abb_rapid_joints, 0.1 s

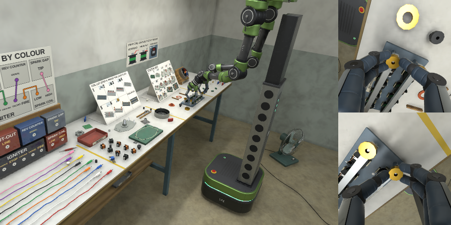R joints -9 0 75 34 -49 121, 480 -108 62, -1 -1 -100, -63 -78 1, 15, tips 0 -17 144, 12 16 146, -12 15 146. L joints -21 -1 77 -35 -49 -121, 474 124 63, 0 0 -100, 93 37 0, 14, tips 0 16 144, 12 -15 146, -12 -16 146. Torso joints 844. Base. Camera -368 1946 914, 45 -78 -45, -84 -53 9
T_ROB_R: MoveAbsJ [-9.3,0.2,75.0,34.4,-49.1,121.2], vmax, fine, tool0;
T_ROB_R: g_MoveTo 15.4;
T_ROB_R: Set_thumb [0.0,-16.9,144.2];
T_ROB_R: Set_index [11.5,16.1,146.2];
T_ROB_R: Set_middle [-11.5,15.1,146.2];
T_ROB_L: MoveAbsJ [-20.8,-1.5,76.9,-34.9,-49.5,-120.6], vmax, fine, tool0;
T_ROB_L: g_MoveTo 14.3;
T_ROB_L: Set_thumb [0.0,15.8,144.2];
T_ROB_L: Set_index [11.5,-14.8,146.2];
T_ROB_L: Set_middle [-11.5,-16.4,146.4];
Set_torso [843.8];
Set_base [0.0,0.0,0.0];

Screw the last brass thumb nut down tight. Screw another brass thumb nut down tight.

T_ROB_R: MoveAbsJ [-11.9,-1.7,77.0,23.5,-40.3,142.8], vmax, fine, tool0;
T_ROB_R: g_MoveTo 0.3;
T_ROB_R: Set_thumb [0.0,6.1,133.2];
T_ROB_R: Set_index [11.5,-3.9,138.2];
T_ROB_R: Set_middle [-11.5,-3.9,138.2];
T_ROB_L: MoveAbsJ [-18.1,-3.3,78.8,-24.4,-40.4,-141.9], vmax, fine, tool0;
T_ROB_L: g_MoveTo 0.0;
T_ROB_L: Set_thumb [0.0,-7.9,132.3];
T_ROB_L: Set_index [11.5,5.7,137.1];
T_ROB_L: Set_middle [-11.5,3.9,137.5];
